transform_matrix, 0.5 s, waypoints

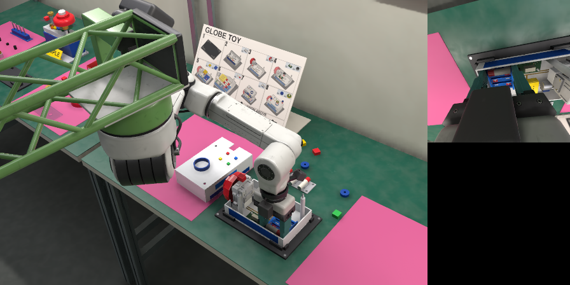R 626 -45 41, 0 0 -100, -17 99 0, 55. Base. Camera 25 -686 1068, 43 64 -64, 78 -62 -8
matrix: -0.986 -0.169 -0.003 0.626 -0.169 0.986 -0.004 -0.045 0.004 -0.004 -1.000 0.041; gripper: 0.055
base: 0.000 0.000 0.000

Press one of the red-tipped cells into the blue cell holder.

matrix: -0.986 -0.169 -0.002 0.626 -0.169 0.986 -0.004 -0.044 0.002 -0.004 -1.000 0.051; gripper: 0.032
